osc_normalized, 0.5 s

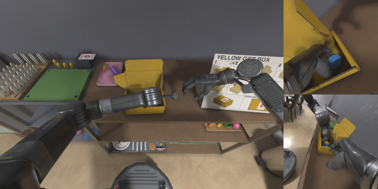R 426 -233 972, -8 30 -95, 32 91 26, 41, tips 15 19 125, 21 74 126, 4 75 125, -12 74 122, -27 77 110. L 476 -49 838, 0 0 -100, -100 -5 0, 55, tips 15 -11 124, 24 -81 126, 6 -81 125, -10 -41 59, -22 -40 54. Base. Head 0 49. Camera 84 -2 1395, 63 1 -77, 1 -100 0

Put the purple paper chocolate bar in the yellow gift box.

[0.000, 0.000, 0.000, 0.000, 0.000, 0.000, 0.14, 0.000, 0.000, 0.000, 0.000, 0.000, 0.000, 0.000, 0.000, 0.000, 0.000, 0.000, 0.000, 0.000, 0.000, 0.000, 0.002, -0.002, 0.145, 0.000, 0.000, 0.000, -0.16, 0.000, 0.000, 0.000, 0.000, 0.000, 0.000, 0.000, -0.007, 0.000, 0.001, 0.004, 0.017, 0.001, 0.000, 0.015, 0.000, 0.000, 0.000, 0.000, 0.000]
